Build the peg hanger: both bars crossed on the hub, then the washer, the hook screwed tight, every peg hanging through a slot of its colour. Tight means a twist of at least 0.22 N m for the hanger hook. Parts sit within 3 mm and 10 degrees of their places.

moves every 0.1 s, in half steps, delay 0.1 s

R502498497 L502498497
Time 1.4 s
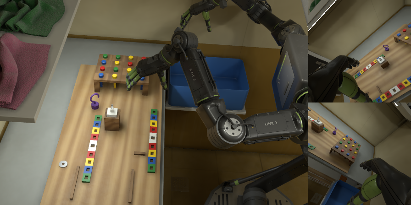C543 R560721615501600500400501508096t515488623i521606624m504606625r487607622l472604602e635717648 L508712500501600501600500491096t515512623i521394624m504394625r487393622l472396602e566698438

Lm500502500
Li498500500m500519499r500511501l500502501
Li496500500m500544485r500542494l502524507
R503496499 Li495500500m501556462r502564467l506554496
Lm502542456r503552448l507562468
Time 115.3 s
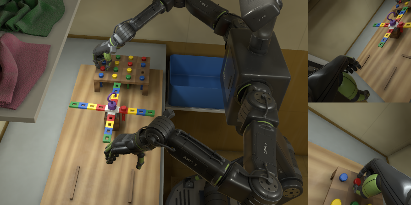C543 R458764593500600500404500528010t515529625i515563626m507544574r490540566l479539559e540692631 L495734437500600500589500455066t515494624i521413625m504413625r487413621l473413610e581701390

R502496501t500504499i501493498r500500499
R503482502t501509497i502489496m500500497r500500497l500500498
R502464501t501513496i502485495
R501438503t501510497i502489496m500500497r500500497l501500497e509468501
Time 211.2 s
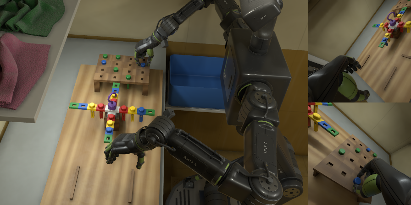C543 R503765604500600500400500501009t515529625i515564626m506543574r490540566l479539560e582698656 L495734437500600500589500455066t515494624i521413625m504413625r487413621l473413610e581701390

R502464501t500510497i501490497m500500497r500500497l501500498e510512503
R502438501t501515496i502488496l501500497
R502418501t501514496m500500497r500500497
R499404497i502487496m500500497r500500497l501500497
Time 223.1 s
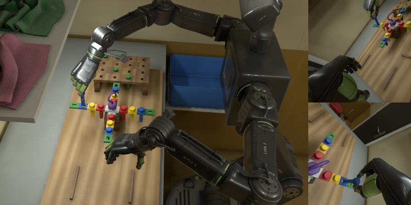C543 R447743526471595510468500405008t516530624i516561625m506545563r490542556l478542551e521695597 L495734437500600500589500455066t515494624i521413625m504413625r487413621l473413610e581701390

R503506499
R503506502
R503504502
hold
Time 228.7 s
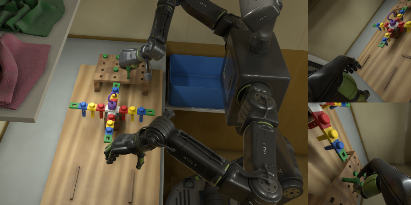C543 R488750579501582557400500502007t515530624i516562625m507544570r490540562l479540556e533684620 L495734437500600500589500455066t515494624i521413625m504413625r487413621l473413610e581702390

R476420470500478500500i502487496m500500497r500500497l500500498e510456490
R460444449503456499500t502514496m500500497l500500498
R447472435503442499500m500500497r500501497l500501498
R440490428500436500500
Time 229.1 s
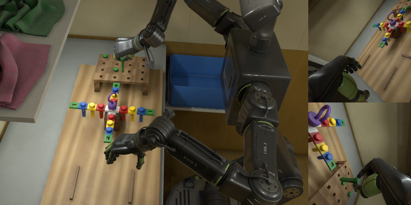C543 R479735569485582556403501474007t515531624i516562625m507544566r490540558l479540553e535675618 L495734436500600500589500455066t515494624i521413625m504413625r487413621l473413610e581701390

R435500424498434499500m500500497l500501498
R433502424498434499500e485516487
R432502426499434502500t501513496m500501498r499501499l500501499e484516484
R431504428499434502500e481520480
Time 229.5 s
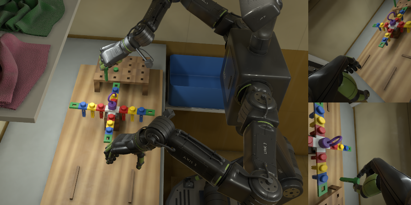C543 R463735551461582543427501432007t515531624i516562625m507544563r490541556l478541551e532678615 L495734437500600500589500455066t515494624i521413625m504413625r487413621l473413610e581701390

R431506431498434499500
R431506435498434499500
R438508439497440501500e473528459
R449510445499446502500
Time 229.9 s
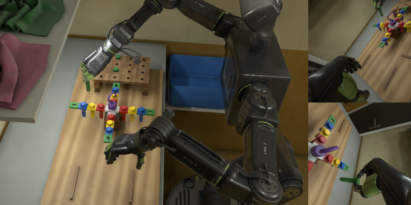C543 R448737535447582520467501406008t515531624i516562625m507545562r490542556l478542551e526683607 L495734437500600500589500455066t515494624i521413625m504413625r487413621l473413610e581701390

R464514454499454502500
R482520467497464501500
R495516481499478502500
R500508493499490502500
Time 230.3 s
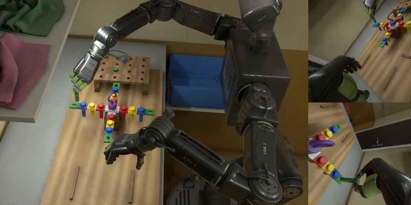C543 R442740527444582505491500400008t515531624i516562625m507545562r490542556l478542551e522692602 L495734437500600500589500455066t515494624i521413625m504413625r487413621l473413610e581701390

R503500499
hold
hold
R501500503
R496502502
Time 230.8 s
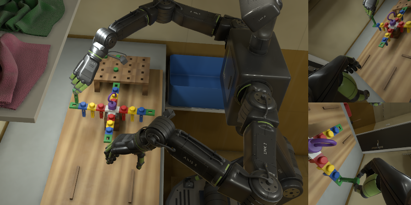C543 R442740526443582503494500400008t515531624i516562625m507545562r490542556l478542551e522694601 L495734437500600500589500455066t515494624i521413625m504413625r487413621l473413610e581701390

R494504503
R494506503
R495506501
R496504500
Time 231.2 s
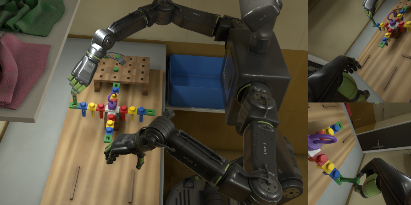C543 R440742526443582503494500400008t515531624i516562625m507545562r490542556l478542551e521696600 L495734437500600500589500455066t515494624i521413625m504413625r487413621l473413610e581701390

R496504500
R497506501
R500506500
R503504502
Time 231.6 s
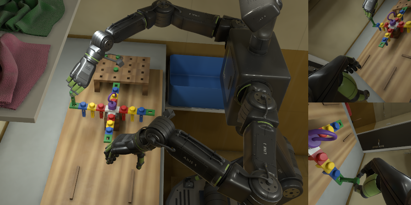C543 R439744526443582503494500400008t515531624i516562625m507545562r490542556l478542551e521697599 L495734437500600500589500455066t515494624i521413625m504413625r487413621l473413610e581701390

R505504503
R505504503
hold
hold
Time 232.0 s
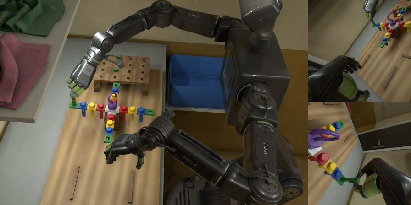C543 R439745526443582503494500400008t515531624i516562625m507545562r490542556l478542551e521698599 L495734437500600500589500455066t515494624i521413625m504413625r487413621l473413610e581701390

hold
R501512503
R502526504
R503542502
R503550502e499524495
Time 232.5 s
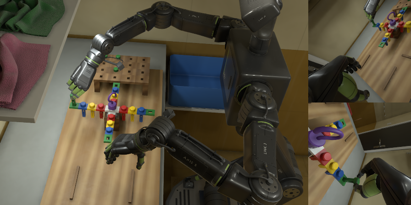C543 R439748526443582503494500400008t515531624i516562625m507545562r490542556l478542551e521700599 L495734437500600500589500455066t515494624i521413625m504413625r487413621l473413610e581701390

R503542502e497520494
R503526502e497514494
R503512502
hold
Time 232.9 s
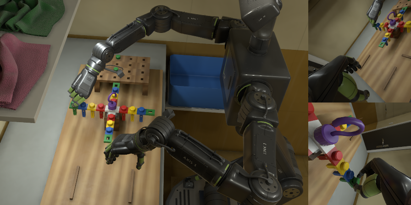C543 R439757526443582503494500400008t515531624i516562625m507545562r490542556l478542551e521704598 L495734437500600500589500455066t515494624i521413625m504413625r487413621l473413610e581702390

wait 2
Rt501507498i501493498
R502496504t500499500i500499500
R503494502t500498500i500502500
R503490502t500496500i500504500
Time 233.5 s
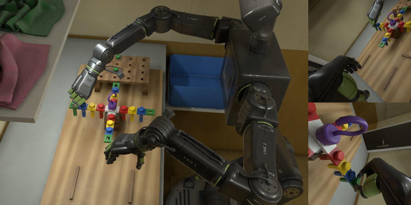C543 R439758526443582503494500400010t515529624i516562626m507545562r490542556l478542551e521704599 L495734437500600500589500455066t515494624i521413625m504413625r487413621l473413610e581702390

R502480508t500492500i500510500m500500502r500499502l500499501
R502470517m500499507r500497503l500499503
R510462531498508496500t500495500i499506500m500499508r500499506l500499503
R519460548494518494500m500499507l501498506
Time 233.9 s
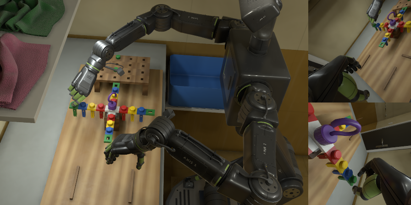C543 R439754528443582503494500400020t515523624i516571626m507544565r490541558l478541552e521702600 L495734437500600500589500455066t515494624i521413625m504413625r487413621l473413610e581702390

R531478562487534490500m499500505r500500503e525454556
R544502569483548486500m499500504r500500502l500500503
R552516574480554482500r500500502l500500502e532474560
R555518578479558481500r500500502e537502568
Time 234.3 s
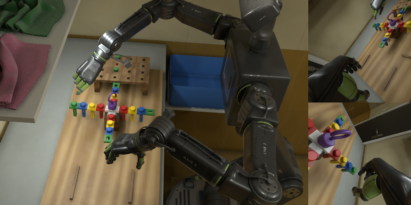C543 R446751542452587510465492407022t515521624i515573626m506543573r490540563l478539558e528692615 L495734437500600500589500455066t515494624i521413625m504413625r487413621l473413610e581701390

R553518584479560481500r500500502
R554516586479562481500r500500502l501500501
R553514588480560482500
R550514589480560482500
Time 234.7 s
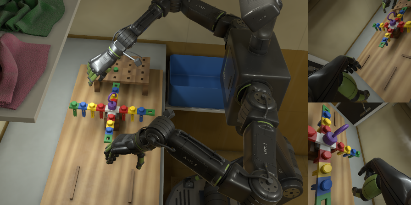C543 R459755561471595514427487433022t515521624i515573626m506543574r490540565l479539559e538696630 L495734437500600500589500455066t515494624i521413625m504413625r487413621l473413610e581701390

R548516592481560480500e551508552
R550516593481558480500e553504549
R544514588482554483500e551506543
R536516583484550484500e545510535
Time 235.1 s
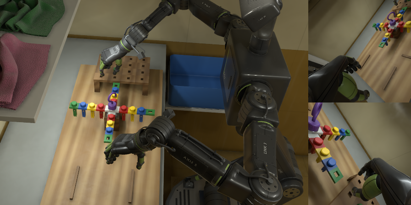C543 R469759578488599509406491467022t515521624i515573626m506543574r490540566l479539560e547698639 L495734437500600500589500455066t515494624i521413625m504413625r487413621l473413610e581701390

R519516567487542486500e529506521
R504512546490530490500
R497510526494518494500
hold
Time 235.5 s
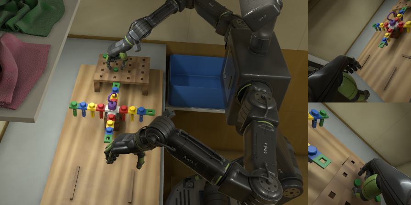C543 R473763593500600500400500500022t515521624i515573626m506543574r490540566l479539560e553699644 L495734437500600500589500455066t515494624i521413625m504413625r487413621l473413610e581702390

hold
hold
R502498501
Rt500501500i500498500
R502502501t500505500i500494500
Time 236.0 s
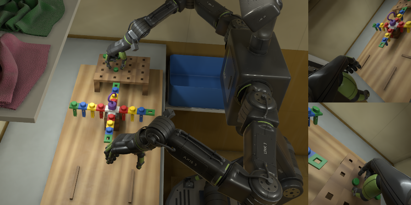C543 R473763593500600500400500502022t515521624i515573626m506543574r490540566l479539560e553699644 L495734437500600500589500455066t515494624i521413625m504413625r487413621l473413610e581702390

R502508501
R502508501t500504500i500494500
Rt500504500i500494500
Rt500504500i500494500
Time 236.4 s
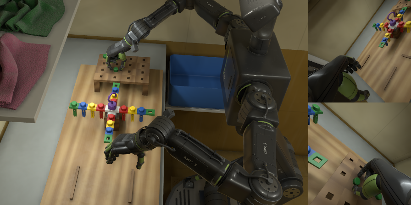C543 R473765593500600500400500502015t515526624i515567626m506543574r490540566l479539560e553700644 L495734437500600500589500455066t515494624i521413625m504413625r487413621l473413610e581702390

Rt500504500i501493500
Rt500504500i501493500
Rt500502500i500496499
R502488501t501507498i501492497m500500498r500500499l500500499
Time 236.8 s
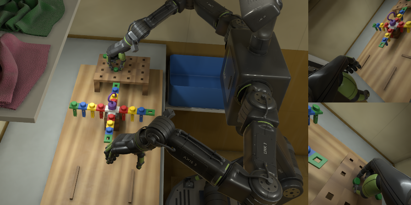C543 R473765593500600500400500502010t515528625i516562627m506544574r490540566l479539560e553700644 L495734437500600500589500455066t515494624i521413625m504413625r487413621l473413610e581702390

R502474501t501512496i502488495m500500497r500500497l500500497
R502448501t501514496i502488496l501500497
R502424501t501515496i502488496m500500497r500500497
R502408497m500500497r500500497l501501497
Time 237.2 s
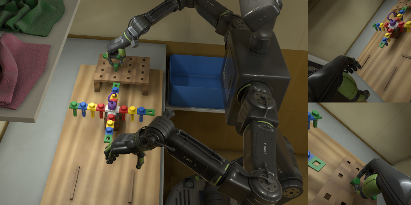C543 R473757593500600500400500502008t515529624i516560625m506544572r490540563l479539557e554698644 L495734437500600500589500455066t515494624i521413625m504413625r487413621l473413610e581702390

R505402491m500500497e502462497
R511410472500510500500i502487496m500500497r500500497e487456483
R522426446500528500500m500500497r500501497l500500498
R531456421500542500500
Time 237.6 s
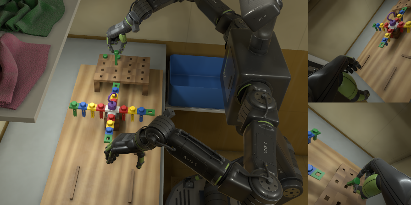C543 R476736587500600499401500511008t515529624i516561626m506544567r490540559l479540554e552688641 L495734437500600500589500455066t515494624i521413625m504413625r487413621l473413610e581702390

R538484406500548500500m500500497r500501497l500500498
R542502402500550500500e427466421
R545508401500548500500m500500497r500501498l500501498e427468407
R550510404500552500500e427476394
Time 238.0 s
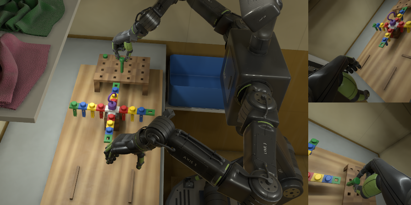C543 R484735566500600500411500545008t515529624i516561626m506544564r490541557l479540552e537681625 L495734437500600500589500455066t515494624i521413625m504413625r487413621l473413610e581702390

R555510409500560500500e437468381
R557510413499568502500t502513497m500501499r499502499l500501500e454450367
R560508415499570502500e472440360
R562508416498570499500e489442355
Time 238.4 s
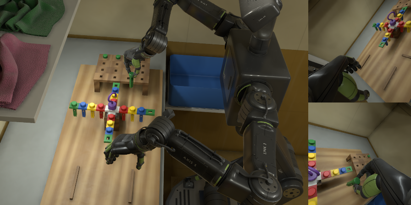C543 R497737546500600501442499582009t515529624i516561626m506545563r490543556l478542551e527671597 L495734437500600500589500455066t515494624i521413625m504413625r487413621l473413610e581702390

R564508417498570499500e502454360
R563508419499568502500
R560508424499564502500e501504397
R547508442498550499500e523478407
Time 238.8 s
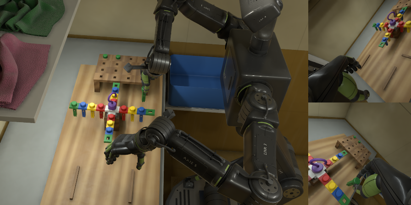C543 R509739529499600501484499599009t515529624i516561626m506545563r490543556l478542551e527666575 L495734436500600500589500455066t515494624i521413625m504413625r487413621l473413610e581702390

R528508463498534499500e538460422
R513506482497518501500e530470452
Re511490481
hold
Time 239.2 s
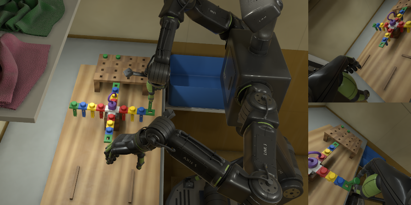C543 R514741521499600500506500600009t515529624i516561626m506545563r490543556l478542551e534660559 L495734436500600500589500455066t515494624i521413625m504413625r487413621l473413610e581701390

hold
hold
R504498500
R505500499
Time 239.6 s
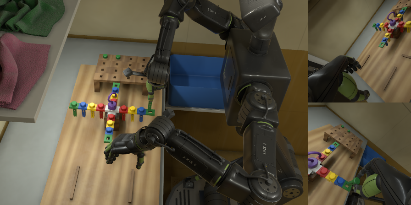C543 R514741522500600500506500600009t515529624i516561626m506545563r490543556l478542551e533660559 L495734437500600500589500455066t515494624i521413625m504413625r487413621l473413610e581701390

R505504499
R505508503
R506508506t502514496
R504508505
